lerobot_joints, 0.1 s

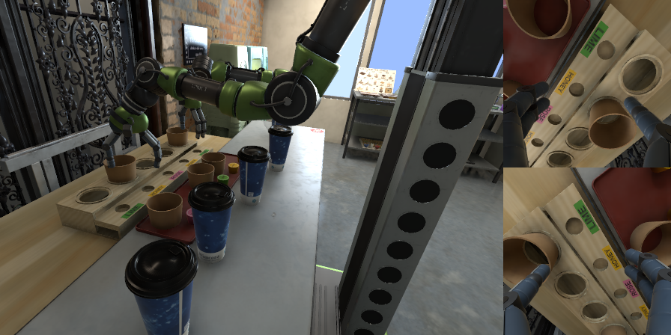R joints -16 16 80 -30 -67 -130, 612 -119 124, 1 0 -100, -88 48 -1, 97, tips 0 -58 145, 12 56 147, -12 57 147. L joints -6 15 82 -25 -64 -140, 618 203 124, 1 0 -100, 87 49 0, 97, tips 0 58 146, 12 -56 147, -12 -57 147. Torso joints 709. Base. Camera 166 746 438, 20 -88 -43, -96 -26 7
{"right_j1.pos": -16.3, "right_j2.pos": 16.1, "right_j3.pos": 79.6, "right_j4.pos": -29.6, "right_j5.pos": -67.4, "right_j6.pos": -130.3, "right_grip.pos": 77, "right_thumb_x.pos": 0.0, "right_thumb_y.pos": -57.7, "right_thumb_z.pos": 145.4, "right_index_x.pos": 11.5, "right_index_y.pos": 56.3, "right_index_z.pos": 146.8, "right_middle_x.pos": -11.5, "right_middle_y.pos": 56.9, "right_middle_z.pos": 146.8, "left_j1.pos": -6.3, "left_j2.pos": 14.5, "left_j3.pos": 82.0, "left_j4.pos": -24.7, "left_j5.pos": -64.0, "left_j6.pos": -139.6, "left_grip.pos": 77, "left_thumb_x.pos": 0.0, "left_thumb_y.pos": 57.9, "left_thumb_z.pos": 145.6, "left_index_x.pos": 11.5, "left_index_y.pos": -56.5, "left_index_z.pos": 146.8, "left_middle_x.pos": -11.5, "left_middle_y.pos": -56.8, "left_middle_z.pos": 147.0, "t1.pos": 709.1, "forward.pos": 0.0, "left.pos": 0.0, "turn_left.pos": 0.0}

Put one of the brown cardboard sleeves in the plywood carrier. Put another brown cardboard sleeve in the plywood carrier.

{"right_j1.pos": -23.2, "right_j2.pos": 8.2, "right_j3.pos": 89.3, "right_j4.pos": -31.4, "right_j5.pos": -72.2, "right_j6.pos": -126.6, "right_grip.pos": 78, "right_thumb_x.pos": 0.0, "right_thumb_y.pos": -58.4, "right_thumb_z.pos": 145.3, "right_index_x.pos": 11.5, "right_index_y.pos": 56.7, "right_index_z.pos": 146.7, "right_middle_x.pos": -11.5, "right_middle_y.pos": 57.2, "right_middle_z.pos": 146.8, "left_j1.pos": -3.0, "left_j2.pos": 3.8, "left_j3.pos": 94.6, "left_j4.pos": -22.4, "left_j5.pos": -64.8, "left_j6.pos": -143.9, "left_grip.pos": 78, "left_thumb_x.pos": 0.0, "left_thumb_y.pos": 58.6, "left_thumb_z.pos": 145.6, "left_index_x.pos": 11.5, "left_index_y.pos": -57.2, "left_index_z.pos": 146.8, "left_middle_x.pos": -11.5, "left_middle_y.pos": -57.1, "left_middle_z.pos": 146.9, "t1.pos": 709.2, "forward.pos": 0.0, "left.pos": 0.0, "turn_left.pos": 0.0}
